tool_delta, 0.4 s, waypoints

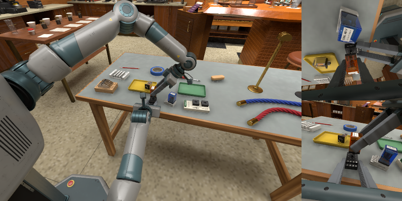R 4 543 631, 18 42 89, 98 0 -20, 39. L 15 490 666, -62 77 12, -19 0 -98, 34. Camera 563, 0 64 77, 100 1 0

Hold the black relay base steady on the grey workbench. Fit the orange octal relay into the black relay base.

R500501500500500500461 L501502505499498499466
